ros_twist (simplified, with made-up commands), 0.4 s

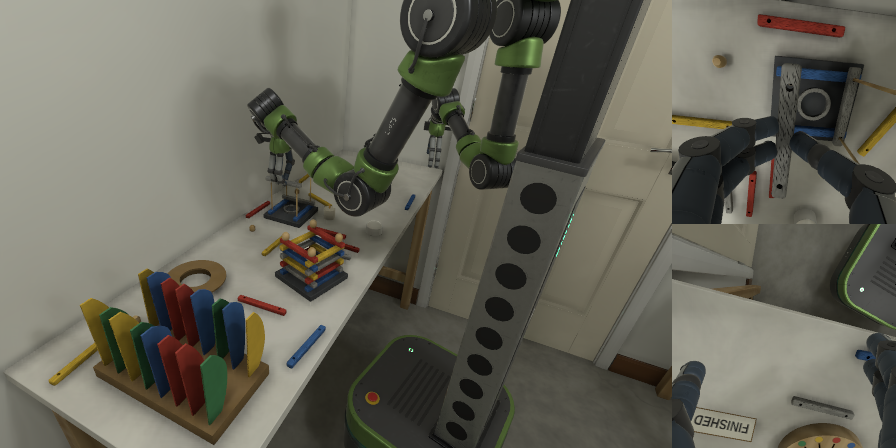R 345 -451 902, 0 0 -100, -54 84 0, 126, tips 0 -75 145, 12 75 147, -12 74 147. L 555 133 924, 0 0 -100, 24 -97 0, 8, tips 0 13 144, 12 -12 146, -12 -12 146. Base. Camera -204 877 1381, 52 -70 -50, -78 -62 5

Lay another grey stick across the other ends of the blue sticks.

right_twist: {linear: {x: 0.000, y: 0.000, z: 0.000}, angular: {x: 0.00, y: 0.00, z: 0.00}}
right_gripper: {position: 0.126}
right_thumb: {thumb_x: 0.000, thumb_y: 0.000, thumb_z: 0.000}
right_index: {index_x: 0.000, index_y: 0.000, index_z: 0.000}
right_middle: {middle_x: 0.000, middle_y: 0.000, middle_z: 0.000}
left_twist: {linear: {x: 0.001, y: 0.000, z: -0.072}, angular: {x: 0.00, y: 0.00, z: 0.00}}
left_gripper: {position: 0.000}
left_thumb: {thumb_x: 0.000, thumb_y: 0.000, thumb_z: 0.000}
left_index: {index_x: 0.000, index_y: 0.000, index_z: 0.000}
left_middle: {middle_x: 0.000, middle_y: 0.000, middle_z: 0.000}
cmd_vel: {linear: {x: 0.000, y: 0.000}, angular: {z: 0.000}}
